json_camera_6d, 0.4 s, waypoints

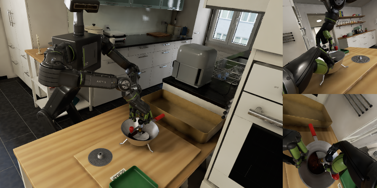R -5 135 957, -13 89 45, 99 14 0, 38, tips 15 20 124, 24 73 125, 7 74 125, -10 41 65, -22 40 58. L -55 131 1052, -25 92 -32, -48 17 86, 0, tips 15 -43 123, 24 -49 124, 6 -53 124, -10 -43 56, -22 -42 51. Base. Camera 1527, 10 -89 -45
{"right": {"position": [-0.005, 0.135, 0.957], "rotation": [0.057, -0.442, 0.895, 0.990, 0.138, 0.005], "gripper": 0.038, "thumb": [0.015, 0.020, 0.124], "index": [0.024, 0.073, 0.125], "middle": [0.007, 0.074, 0.125], "ring": [-0.010, 0.041, 0.065], "little": [-0.022, 0.040, 0.058]}, "left": {"position": [-0.055, 0.131, 1.052], "rotation": [-0.843, -0.365, -0.396, -0.479, 0.171, 0.861], "gripper": 0.000, "thumb": [0.015, -0.043, 0.123], "index": [0.024, -0.049, 0.124], "middle": [0.006, -0.053, 0.124], "ring": [-0.010, -0.043, 0.056], "little": [-0.022, -0.042, 0.051]}, "base": [0.000, 0.000, 0.000]}

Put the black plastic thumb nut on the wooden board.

{"right": {"position": [-0.003, 0.134, 0.957], "rotation": [0.724, -0.229, 0.651, 0.679, 0.402, -0.614], "gripper": 0.038, "thumb": [0.015, 0.019, 0.124], "index": [0.024, 0.073, 0.125], "middle": [0.007, 0.074, 0.125], "ring": [-0.010, 0.041, 0.066], "little": [-0.021, 0.039, 0.060]}, "left": {"position": [-0.055, 0.133, 1.053], "rotation": [-0.842, -0.360, -0.402, -0.481, 0.165, 0.861], "gripper": 0.000, "thumb": [0.019, -0.071, 0.109], "index": [0.021, -0.042, 0.121], "middle": [0.004, -0.032, 0.109], "ring": [-0.011, -0.043, 0.056], "little": [-0.021, -0.041, 0.052]}, "base": [0.000, 0.000, 0.000]}
